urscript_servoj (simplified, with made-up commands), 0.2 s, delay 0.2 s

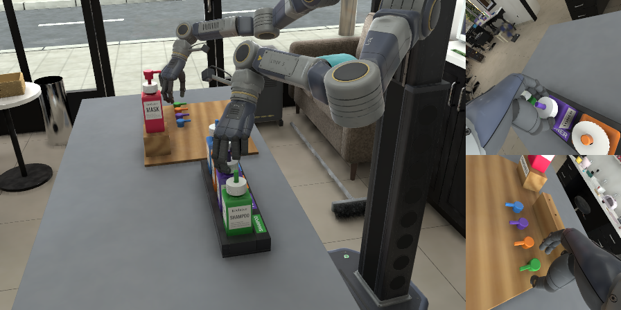R joints 68 63 -70 37 96 -74 -85, 495 -526 57, 0 0 -100, 74 68 0, 53, tips 15 13 124, 24 81 125, 6 81 125, -10 40 66, -22 39 59. L joints 37 73 -97 104 38 -105 115, 477 188 147, 0 0 -100, -63 -77 0, 37, tips 15 -19 125, 24 -72 126, 6 -71 126, -10 -40 66, -21 -39 59. Torso joints 646. Base. Camera 683 1043 627, -22 -86 -46, -96 26 -3
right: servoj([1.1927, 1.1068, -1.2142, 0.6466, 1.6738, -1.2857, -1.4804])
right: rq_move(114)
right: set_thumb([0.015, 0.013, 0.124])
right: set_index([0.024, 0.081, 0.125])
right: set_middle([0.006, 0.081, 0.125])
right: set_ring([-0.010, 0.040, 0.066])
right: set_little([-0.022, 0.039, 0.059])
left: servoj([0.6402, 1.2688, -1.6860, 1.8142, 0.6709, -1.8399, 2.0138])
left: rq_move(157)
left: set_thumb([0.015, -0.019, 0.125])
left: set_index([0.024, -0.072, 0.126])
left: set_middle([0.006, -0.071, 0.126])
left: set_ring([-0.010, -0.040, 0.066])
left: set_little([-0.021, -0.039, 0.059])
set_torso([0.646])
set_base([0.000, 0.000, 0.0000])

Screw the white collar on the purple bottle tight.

right: servoj([1.1897, 1.1060, -1.2138, 0.6411, 1.6743, -1.2843, -1.4837])
right: set_index([0.024, 0.080, 0.125])
right: set_little([-0.021, 0.039, 0.059])
left: servoj([0.9514, 1.3951, -1.8412, 1.9776, 0.6615, -1.1986, 1.3646])
left: rq_move(205)
left: set_thumb([0.018, -0.050, 0.115])
left: set_index([0.022, -0.057, 0.122])
left: set_middle([0.005, -0.058, 0.120])
left: set_ring([-0.010, -0.040, 0.061])
left: set_little([-0.020, -0.039, 0.055])
set_torso([0.647])
set_base([0.000, 0.000, -0.0001])
